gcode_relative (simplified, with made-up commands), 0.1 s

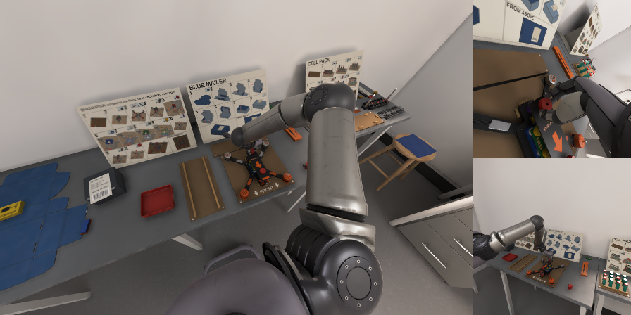R 510 -267 75, 0 0 -100, 38 -92 0, 18, tips 11 22 104, 20 52 105, 5 52 105, -8 35 47. Base. Head -22 55. Camera 117 -29 665, 53 -21 -82, -38 -93 0

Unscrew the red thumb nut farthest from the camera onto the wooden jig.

G91 G1 X0.1 Y0.6 Z0.0 A0.0 B-0.2 C12.6 S3.2
